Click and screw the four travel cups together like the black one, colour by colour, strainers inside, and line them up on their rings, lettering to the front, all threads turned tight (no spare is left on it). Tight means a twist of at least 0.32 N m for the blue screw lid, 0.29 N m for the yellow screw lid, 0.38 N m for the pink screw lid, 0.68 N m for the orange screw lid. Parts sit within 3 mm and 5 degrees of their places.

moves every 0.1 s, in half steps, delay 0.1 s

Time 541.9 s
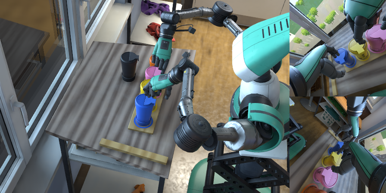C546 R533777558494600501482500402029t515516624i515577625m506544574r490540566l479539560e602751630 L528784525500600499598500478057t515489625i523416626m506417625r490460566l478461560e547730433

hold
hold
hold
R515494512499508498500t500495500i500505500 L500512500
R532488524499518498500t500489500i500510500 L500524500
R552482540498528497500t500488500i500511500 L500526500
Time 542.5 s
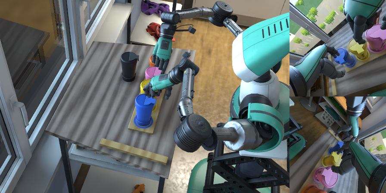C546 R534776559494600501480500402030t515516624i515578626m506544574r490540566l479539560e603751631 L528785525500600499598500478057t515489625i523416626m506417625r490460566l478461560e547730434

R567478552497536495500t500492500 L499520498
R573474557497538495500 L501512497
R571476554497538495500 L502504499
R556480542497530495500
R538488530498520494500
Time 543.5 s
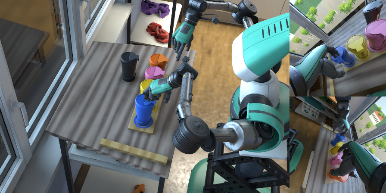C546 R555769576500600499443499418047t515504624i515589626m506544574r490540566l479539560e633753639 L528790524500600499598500478057t515489625i523416626m506417625r490460566l478461560e546733434

hold
L500506500
L501516497
L501524497
L502530496
L502530496i501500500m500499501
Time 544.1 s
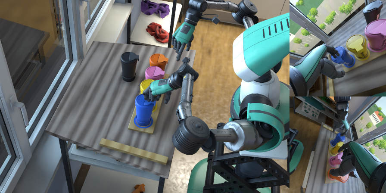C546 R556769576500600499443499418047t515504624i515589626m506544574r490540566l479539560e633753639 L528791525497600501597503478057t515489625i523417625m506418624r490460566l478461560e546733433

Lm500498501
hold
Lm500498502
hold
hold
L499504498i501500501
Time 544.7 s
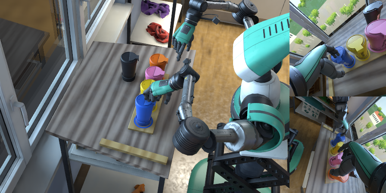C546 R556769576500600499443499418047t515504624i515589626m506544574r490540566l479539560e633753639 L528791524496600501597504478057t515489625i524417625m506418624r490460566l478461560e546734433

L501482497t500503499i501497501m500494502
L507460481496500491500t500506500i500493501m500490502
L516440459i499494500m500493500
L527436435498500497500m500498499e538482437
L531442423498500497500i500500499
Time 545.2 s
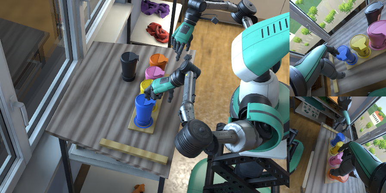C546 R555769576500600499443499418047t515504624i515589626m506544574r490540566l479539560e633753639 L530782519501600499598499478070t515495625i524410626m507408626r490460566l478461560e548732429

L531446420497500495500
L529452424m500501500
L525460439498500497500
L517472456498500497500
L509486477
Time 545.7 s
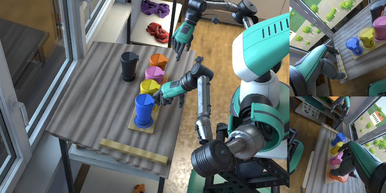C546 R555769576500600499443499418047t515504624i515589626m506544574r490540566l479539560e633753639 L538770500503600498598496478070t515496625i524411625m506411625r490460566l478461560e560732412

hold
hold
hold
hold
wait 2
L499498498
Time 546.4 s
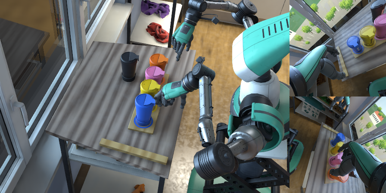C546 R555769576500600499443499418047t515504624i515589626m506544574r490540566l479539560e633753639 L538769499504600497597495478070t515496625i524411625m506411625r490460566l478461560e562733410

hold
hold
hold
hold
hold
hold
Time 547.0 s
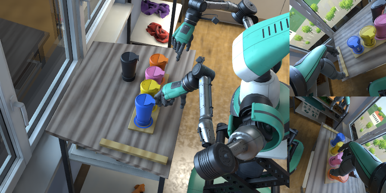C546 R555769576500600499443499418047t515504624i515589626m506544574r490540566l479539560e633753639 L538769498504600497597495478070t515496625i524411625m506411625r490460566l478461560e562733409

hold
hold
hold
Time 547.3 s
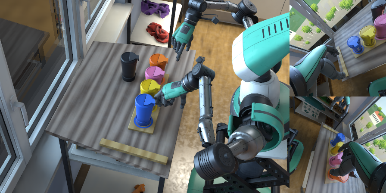C546 R555769576500600499443499418047t515504624i515589626m506544574r490540566l479539560e633753639 L538769498504600497597495478070t515496625i524411625m506411625r490460566l478461560e562733409

hold
hold
hold
hold
hold
hold
L500500500
done
